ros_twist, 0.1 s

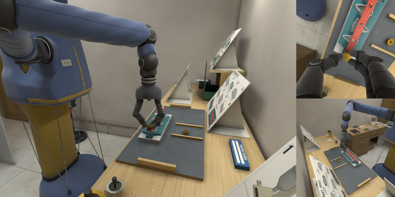R 778 -275 99, -1 1 -100, 94 35 0, 15, tips 0 -20 176, 15 18 178, -15 19 178. Base. Camera 994 -902 428, -31 90 -31, 95 32 -2

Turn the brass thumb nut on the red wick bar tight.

twist: {linear: {x: -0.002, y: 0.008, z: -0.001}, angular: {x: 0.00, y: 0.02, z: -1.45}}
gripper: {position: 0.001}
thumb: {thumb_x: 0.000, thumb_y: 0.000, thumb_z: 0.000}
index: {index_x: 0.000, index_y: 0.000, index_z: 0.000}
middle: {middle_x: 0.000, middle_y: 0.000, middle_z: 0.000}
cmd_vel: {linear: {x: 0.000, y: 0.000}, angular: {z: 0.00}}
